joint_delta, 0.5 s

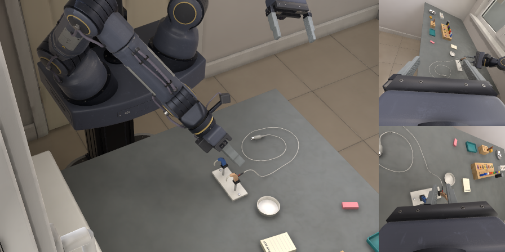R joints -23 45 1 109 23 -11 86, 536 51 104, 58 44 -69, 81 -20 55, 22. L joints 45 -13 -8 129 67 55 77, 368 352 274, 85 -33 -42, -20 -93 32, 110. Torso joints 493. Camera 1248 -589 1208, -57 39 -72, 54 84 3

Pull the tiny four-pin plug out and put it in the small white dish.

R510510508497494493500500
